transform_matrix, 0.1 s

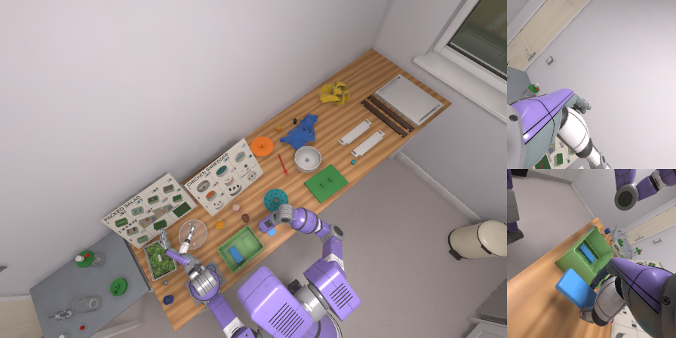R 431 -162 131, 33 -7 -94, 2 100 -7, 21, tips 17 22 124, 18 72 126, 6 44 63, -10 43 56. L 555 150 535, 84 -53 -12, -53 -85 -3, 96, tips 15 12 123, 21 -106 124, 4 -106 125, -13 -107 122. Base. Camera 202 -55 1471, 36 -17 -92, -61 -79 -9
right matrix: -0.943 0.019 0.331 0.431 -0.005 0.997 -0.073 -0.162 -0.331 -0.070 -0.941 0.131; gripper: 0.021; thumb: 0.017 0.022 0.124; index: 0.018 0.072 0.126; middle: 0.006 0.044 0.063; ring: -0.010 0.043 0.056
left matrix: 0.085 -0.534 0.841 0.555 -0.088 -0.845 -0.527 0.150 0.992 -0.029 -0.119 0.535; gripper: 0.096; thumb: 0.015 0.012 0.123; index: 0.021 -0.106 0.124; middle: 0.004 -0.106 0.125; ring: -0.013 -0.107 0.122
base: 0.000 0.000 0.000

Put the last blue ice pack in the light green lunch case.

right matrix: -0.943 0.019 0.333 0.435 -0.005 0.998 -0.070 -0.108 -0.333 -0.067 -0.940 0.138; gripper: 0.006; thumb: 0.020 0.057 0.111; index: 0.020 0.036 0.111
left matrix: 0.084 -0.535 0.841 0.555 -0.088 -0.845 -0.528 0.150 0.993 -0.029 -0.118 0.536
